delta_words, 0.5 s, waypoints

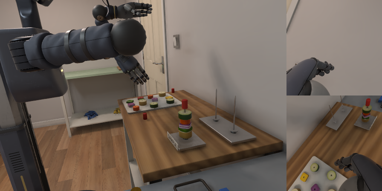R -30 126 855, 33 64 69, 51 50 -70, 96, tips 15 -12 123, 21 106 124, 4 106 125, -13 107 122, -28 104 102. L 19 -151 985, 86 31 -41, -50 36 -79, 96, tips 15 12 123, 21 -106 124, 4 -106 125, -13 -107 122, -28 -104 102. Camera 324, -2 28 96, 100 9 0

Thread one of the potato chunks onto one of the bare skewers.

R left 11 down 1 away 18 tipnear 14 ccw 7 tipright 11 L up 1 tipaway 0
